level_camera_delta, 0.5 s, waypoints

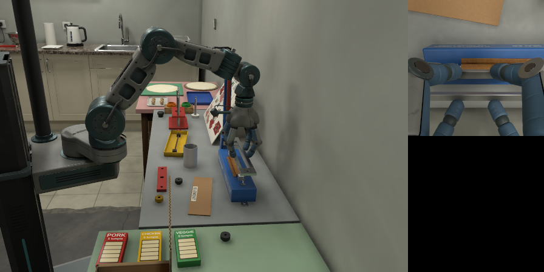R 140 464 1002, 0 100 0, 63 0 78, 59, tips 0 -39 158, 39 0 158, 0 39 158, -39 0 158. Base. Camera 608, 1 39 92, 100 -3 0

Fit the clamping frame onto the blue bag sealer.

R495537547500500500485t500514496i481500494m500482494r520500493 B500500500
